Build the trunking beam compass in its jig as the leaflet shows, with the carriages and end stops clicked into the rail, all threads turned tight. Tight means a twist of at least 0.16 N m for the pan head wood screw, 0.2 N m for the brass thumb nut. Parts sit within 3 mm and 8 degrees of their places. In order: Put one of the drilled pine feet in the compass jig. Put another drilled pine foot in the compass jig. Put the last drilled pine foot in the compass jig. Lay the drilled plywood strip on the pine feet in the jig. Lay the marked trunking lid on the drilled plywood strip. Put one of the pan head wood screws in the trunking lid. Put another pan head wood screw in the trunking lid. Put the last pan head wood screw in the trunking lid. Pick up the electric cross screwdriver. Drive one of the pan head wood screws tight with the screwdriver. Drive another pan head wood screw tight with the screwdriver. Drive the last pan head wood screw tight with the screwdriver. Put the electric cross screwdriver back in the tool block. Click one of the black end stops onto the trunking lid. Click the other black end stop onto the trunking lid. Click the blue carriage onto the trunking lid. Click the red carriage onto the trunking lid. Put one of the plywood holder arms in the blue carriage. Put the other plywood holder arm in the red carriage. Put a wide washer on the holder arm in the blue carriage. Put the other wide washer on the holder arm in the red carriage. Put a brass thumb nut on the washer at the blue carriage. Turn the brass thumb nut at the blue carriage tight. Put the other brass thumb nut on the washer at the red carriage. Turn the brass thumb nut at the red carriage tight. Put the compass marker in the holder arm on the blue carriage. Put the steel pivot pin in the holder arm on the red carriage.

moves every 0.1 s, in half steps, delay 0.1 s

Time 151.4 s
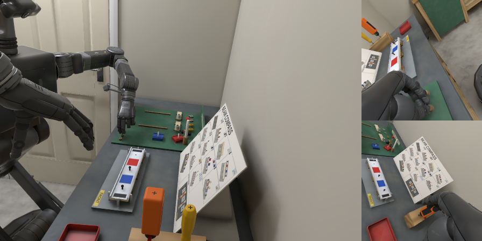C526 R445568350500600500584500554096t515488623i521606624m504606625r487607622l472604602e362561341 L447638500500600500494500600000t515461625i524445625m506446626r490459563l479461557e416577593

L500458500
L508446484500502500500
L522446456500504500500e548476468
L536458428500506500500e576466444
L546478410500506500500e588472424
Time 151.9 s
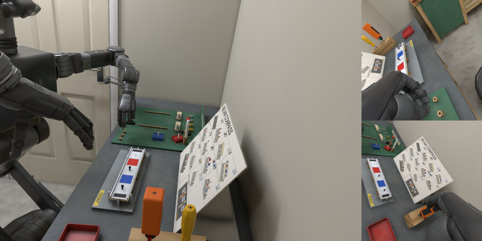C526 R445568351500600500584500554096t515488623i521606624m504606625r487607622l472604602e362562341 L450627494501600500497500600000t515461625i524445625m506446626r490459563l479461557e424572587

L550494402500506500500e588482414
L550498398500506500500e584488404
L550498402500506500500e572492406
L548498404498506500500e562494404
L542506414498506498500
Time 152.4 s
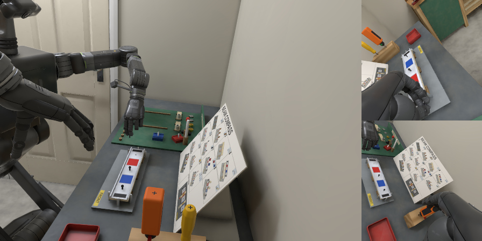C526 R445568350500600500584500554096t515488623i521606624m504606625r487607622l472604602e363562341 L462626471500600501502499600000t515461625i524445625m506446626r490459563l479461557e441569568

L536514426498506498500
L524522450
L512528478
L504526496
hold
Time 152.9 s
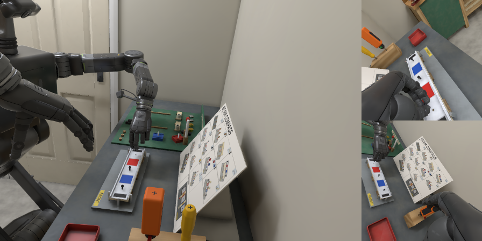C526 R445568350500600500584500554096t515488623i521606624m504606625r487607622l472604602e362561341 L470630455500600501506499600000t515461625i524445625m506446626r490459563l479461557e449571552

hold
hold
hold
hold
hold
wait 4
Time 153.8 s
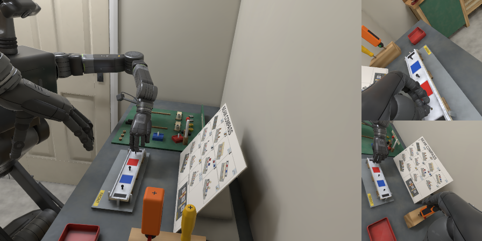C526 R445568350500600500584500554096t515488623i521606624m504606625r487607622l472604602e362561341 L470632455500600500505500600000t515461625i524445625m506446626r490459563l479461557e450572552

hold
L498498504
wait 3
L498500502
L500502502
L500504502
L500504502
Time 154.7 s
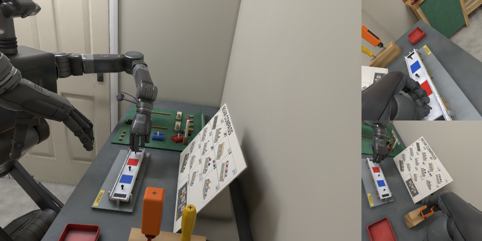C526 R445568350500600500584500554096t515488623i521606624m504606625r487607622l472604602e362561341 L470633455500600500505500600000t515461625i524445625m506446626r490459563l479461557e450572552

L498504502
L498502502
L498502502
L498502502
L498504504498502500500
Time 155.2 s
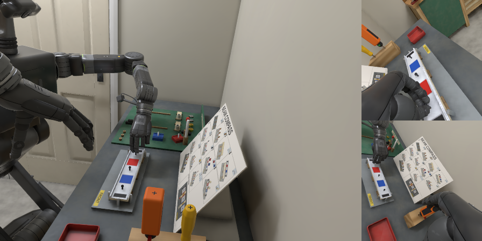C526 R445568350500600500584500554096t515488623i521606624m504606625r487607622l472604602e362561341 L470634455500600500505500600000t515461625i524445625m506446626r490459563l479461557e450573552

L498504506492502500500
L500504508488500498500
L500504510484498498500
L498506508484500500500
L498506508484500500500
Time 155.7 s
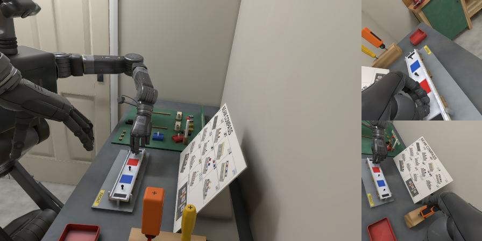C526 R445568350500600500584500554096t515488623i521606624m504606625r487607622l472604602e362561341 L470635456501600493506507600000t515461625i524445625m506446626r490459563l479461557e448576555

L498502506488500500500
L500500504
L498498500502500500500
hold
hold
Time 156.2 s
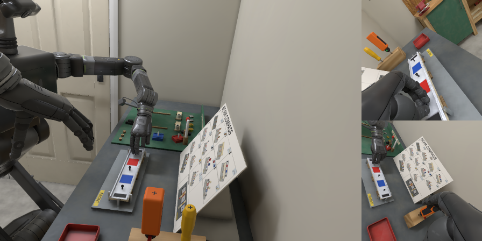C526 R445568350500600500584500554096t515488623i521606624m504606625r487607622l472604602e362561341 L470636456501599486506514599000t515460624i524445625m506446626r490459563l479461557e447579558

hold
hold
hold
R518500504500506500500t500504501i500497501m500496500r500496500l500497502 Lt500498500i500501500m500501500
R542504506500514500500t500509501i500491501m500491500r500491500l500493504 L498496502t500499500
R568510510500522500500t500511501i500489501m500488500r500488500l500491504 L500496502t500501500i500499500m500499500
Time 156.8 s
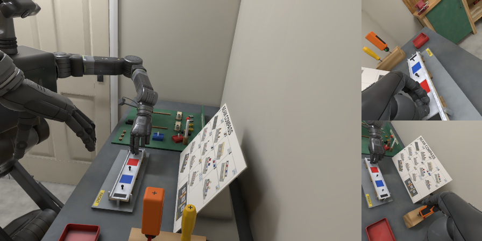C526 R449569350500600501587500550095t515492624i521602625m504602625r488602622l472601604e365561342 L470636456501599487506513599001t515461625i524444626m506445626r490459563l479461557e447579558

R586512514498528500500t500513500i500488500m500488500r500488500l501491504 L500494502t500501500i500498500m500499500
R598512514498532500500t500512500i500489500m500488500r500488500l501492503 Lt500502500i500498500m500498500
R602512514498534498500t500505500i500498500m500499500r500494500 L498492502t500503500i500497500m500497500
R604514514500534498500t501520499i500489500m500493500r500494500l500494501 L498478502t500507499i500494499m500493499r500500501l500500501
R604516514500534498500t500503500i500497500m500496500r500497500 L498458504t500510499i500490499m500490499r500500502
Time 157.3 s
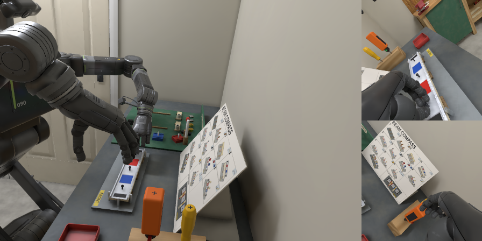C526 R471572352499600500596501527068t515506624i521589626m504590625r488588622l473590609e378559349 L470635456501599487506513599006t515463625i524441626m506442626r490459563l479461557e447579558

R598518514498534498500t500512500i500494500 L494434518502500500500t500509500i500493500l500500502
R592526512498532498500t499494500i500501500 L490422536504500500500r500500502
R568536508498528498500 L484432566504500500500
R542546506498522498500t500493500 L478454590504500500500r500501501
R516544502498516498500 L476470602506500500500
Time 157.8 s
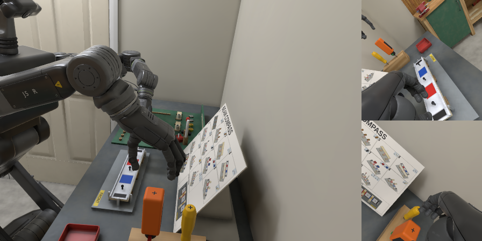C526 R493580355499600501600501501058t515511624i521584626m504585625r488585622l473587609e397557365 L468620466501599489505511599025t515473625i524433625m506433625r490459565l479461559e443573565

R504536502 L474478606506502502500
R498518498 L476480606506502502500
L476482606506500502500
L476482608506500500500
R496498500 L476484608508500500500
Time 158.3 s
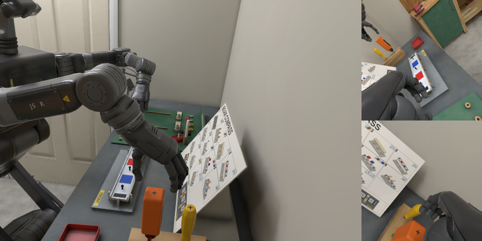C526 R495586355500600500600500496060t515509625i521584626m504585625r488585622l473587609e397561364 L463614493501600493505507600025t515474625i524433625m506433625r490460566l479461559e428574584

L476482604
L478482602506500502500
L480484588506500502500
L484488574506502502500e458514522
Re502496500 L486490558
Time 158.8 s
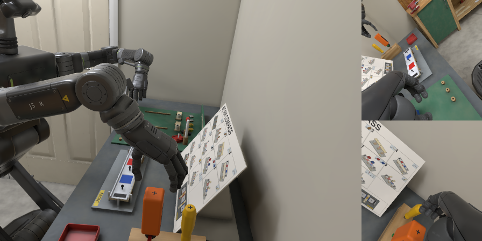C526 R495586355500600500600500496060t515509625i521584626m504585625r488585622l473587609e397561364 L457611518501600498505502600025t515474625i524433625m506433625r490460566l479461559e410575597

L490492542
L494492520502500500500
hold
L496498498
hold
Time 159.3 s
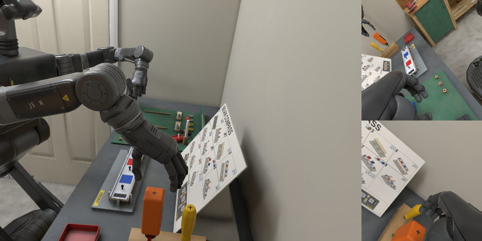C526 R495586355500600500600500496060t515509625i521584626m504585625r488585622l473587609e397561364 L456610526500600499506501600025t515474625i524433625m506433625r490460566l479461559e404577599

hold
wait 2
R496498496 L496496498
L496496496
hold
hold
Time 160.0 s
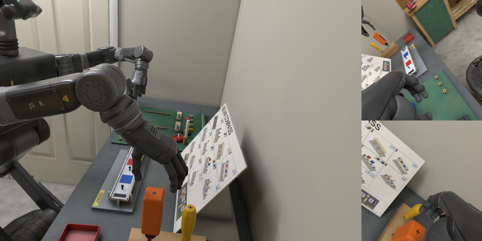C526 R495586355500600500600500496060t515509625i521584626m504585625r488585622l473587609e397561364 L456609526500600499506501600025t515474625i524433625m506433625r490460566l479461559e404577599

hold
R498514498
R496534496500502500500
R496550496
R496556496
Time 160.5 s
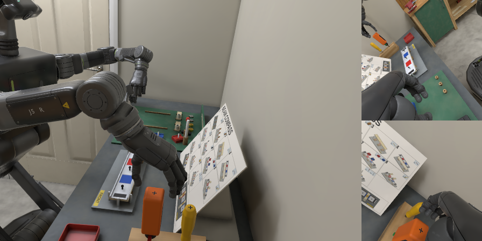C526 R495591355500600500600500495060t515509625i521584626m504585625r488585622l473587609e396563363 L456609526500600499506501600025t515474625i524433625m506433625r490460566l479461559e404577599

R496560498
R498560498
R498554498e490522488
R498548500
R496538500
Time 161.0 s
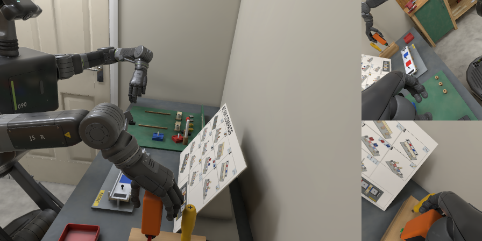C526 R495607354500600500600500495060t515509625i521584626m504585625r488585622l473587609e394571358 L456610526500600499506501600025t515474625i524433625m506433625r490460566l479461559e404578599

R496526498
R498512498
hold
hold
hold
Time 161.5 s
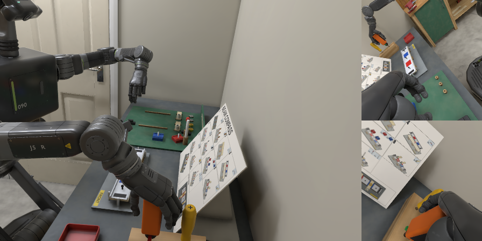C526 R495611354500600500600500495060t515509625i521584626m504585625r488585622l473587609e393573357 L456609526500600499506501600025t515474625i524433625m506433625r490460566l479461559e404578599

Rt500503500i500498500m500497500r500497500l500496500
R496498498t500505500i500496500m500495500r500495500l500494500
Ri500495500m500495500r500495500l500494500
Rt500504500i500496500m500495500r500495500l500494500
Rt500504500i500495500m500495500r500495500l500494500
Rt500504500i500495500m500495500r500495500l500494500
